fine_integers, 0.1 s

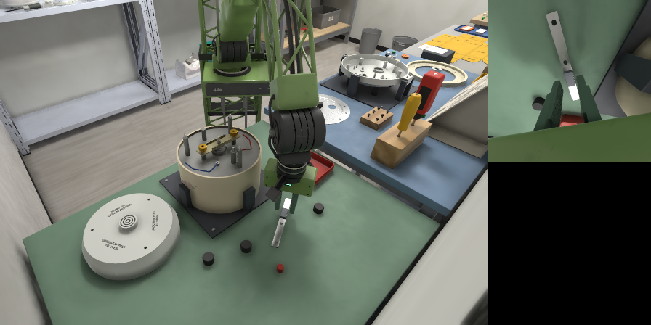R 881 115 17, 0 0 -100, -36 -93 0, 26. Base. Camera 1347 -14 585, -75 4 -66, 5 100 0
88055,11467,1658,30866,-5738,0,2573,0,0,0

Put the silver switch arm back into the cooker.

88054,11467,1159,30866,-5743,2,2573,6,-9,-1
